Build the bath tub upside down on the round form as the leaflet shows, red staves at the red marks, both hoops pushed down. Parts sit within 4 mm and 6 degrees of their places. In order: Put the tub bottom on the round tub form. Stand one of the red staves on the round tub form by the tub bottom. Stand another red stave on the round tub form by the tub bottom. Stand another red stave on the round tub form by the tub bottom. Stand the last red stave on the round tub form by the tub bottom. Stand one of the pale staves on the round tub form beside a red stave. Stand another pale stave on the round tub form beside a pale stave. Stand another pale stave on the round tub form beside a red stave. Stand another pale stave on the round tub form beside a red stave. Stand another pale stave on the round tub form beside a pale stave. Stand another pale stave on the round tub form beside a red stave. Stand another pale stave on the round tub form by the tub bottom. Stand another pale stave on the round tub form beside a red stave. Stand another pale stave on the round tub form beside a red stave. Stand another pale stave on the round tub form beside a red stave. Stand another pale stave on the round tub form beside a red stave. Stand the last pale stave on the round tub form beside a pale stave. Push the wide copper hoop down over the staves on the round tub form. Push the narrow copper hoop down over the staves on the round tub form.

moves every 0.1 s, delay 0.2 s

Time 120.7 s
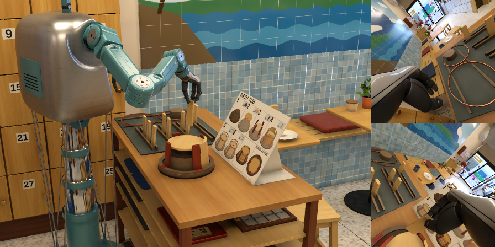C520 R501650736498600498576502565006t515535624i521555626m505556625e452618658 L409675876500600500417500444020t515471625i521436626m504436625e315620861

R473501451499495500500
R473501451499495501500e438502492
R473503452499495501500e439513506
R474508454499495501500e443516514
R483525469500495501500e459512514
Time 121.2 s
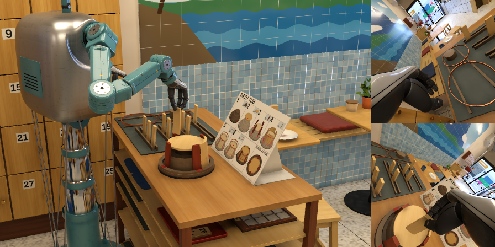C520 R487650711498600497569503572006t515535624i521555626m505556625e420620648 L409675876500600500417500444020t515471625i521436626m504436625e315620861

R493543486500496501500
R500553497500497501500
R503553502499497500500
R503543503
R501531502
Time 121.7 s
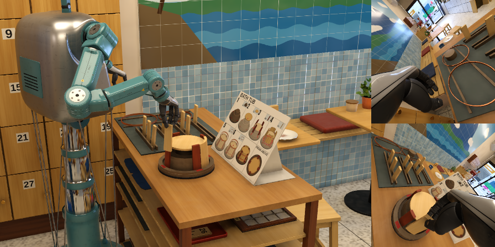C520 R479666698498600497563503578006t515535624i521555626m505556625e401627655 L409675876500600500417500444020t515471625i521436626m504436625e315620861

R501518501
hold
R500502500
hold
hold
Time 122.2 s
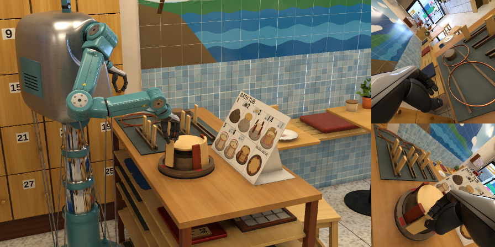C520 R480680699498600496562504579006t515535624i521555626m505556625e401630658 L409675876500600500417500444020t515471625i521436626m504436625e315620861

hold
R502502502500502499500
R504504504500504499500
R505505506500503499500
R505505506
R504506505
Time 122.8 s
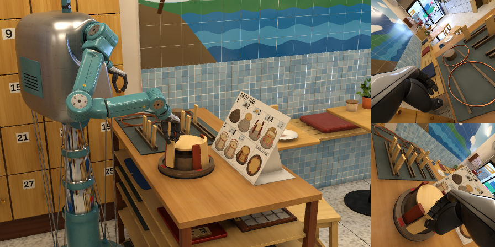C520 R481681700499600497564503577006t515535624i521555626m505556625e401632660 L409675876500600500417500444020t515471625i521436626m504436625e315620861

R503506504
R502507502
R501507501
R500505500
R500503500
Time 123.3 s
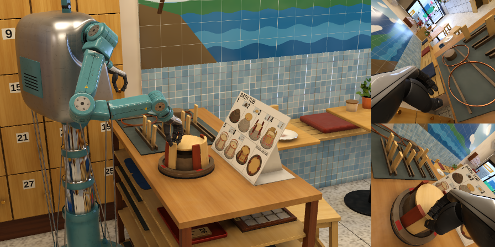C520 R483685702499600496565503576006t515535624i521555626m505556625e402634662 L409675876500600500417500444020t515471625i521436626m504436625e315620861

hold
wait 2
R500500500t501507498i500495498m500498499
Rt501500500i500499500m500499500
Rt500499500i500501500m500501500
Rt500499500i500502500m500502500
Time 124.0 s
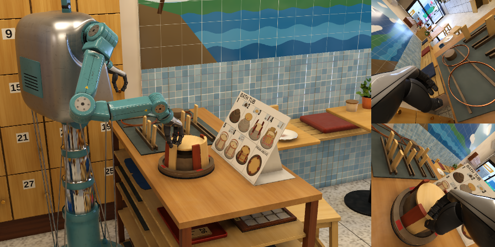C520 R483686702500600496565503576006t515534624i521555626m505556625e402634662 L409675876500600500417500444020t515471625i521436626m504436625e315620861

Rt500499500i500502500m500503500
Rt500498500i500503500m500503500
Rt500495500i500507500m500506500
Rt500497500
Rt500499500
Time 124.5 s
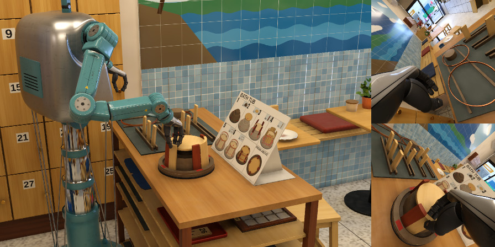C520 R483686702500600496565503576012t515532624i521558626m504560625e402634662 L409675876500600500417500444020t515471625i521436626m504436625e315620861

hold
hold
hold
R500490500t500495500i500505499m500505500
R501481502500501500500
R508477513500502500500i500504500e511505502
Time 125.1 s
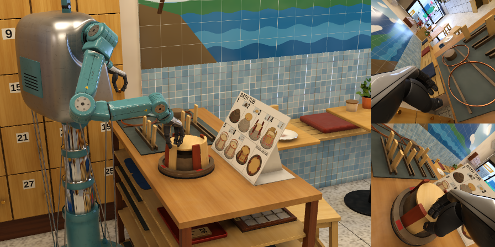C520 R483686702499600496565503576021t515529624i521564626m504565625e402634662 L409675876500600500417500444020t515471625i521436626m504436625e315620861

R516478525500504500500
R524485537500505500500
R528494543500506501500
R529499545500506501500
R529500546500506500500
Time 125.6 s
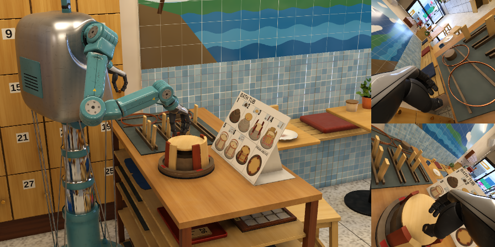C520 R491676714499600496569503572030t515524624i521569626m504569625e411638664 L409675876500600500417500444020t515471625i521436626m504436625e315620861

R529500546501506499500e536517536
R529499546501505499500e534514539
R529499546500505500500
R528500546500506500500
R526500547501506500500
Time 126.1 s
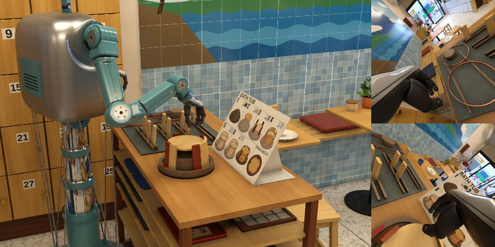C520 R506676738498600497576503564030t515524624i521569626m504569625e432647681 L409675876500600500417500444020t515471625i521436626m504436625e315620861

R523500549501505500500
R518500551500505499500
R512500552500506499500
R505500553501506499500
R499500554501506500500
